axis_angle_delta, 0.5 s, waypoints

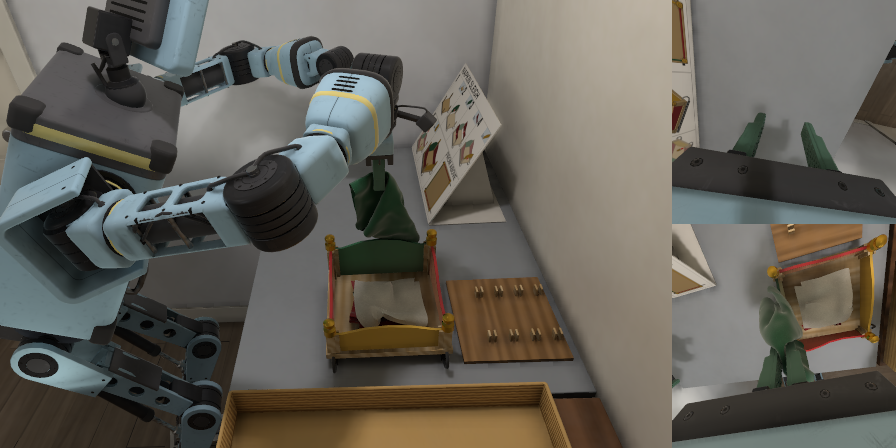R 561 -161 1031, 2 9 -100, -22 -97 -10, 8. L 566 236 921, 0 -1 -100, -98 22 0, 50. Base. Camera 351 -964 1527, 12 81 -58, 98 -20 -7

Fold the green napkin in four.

right position: -0.6 -3.9 -3.0; rotation: 0.97 -0.24 0.00 8.3; gripper: 0.5
left position: -0.1 -0.1 0.0; rotation: 0.89 0.14 -0.43 0.2
base: 0.0 0.0 0.0
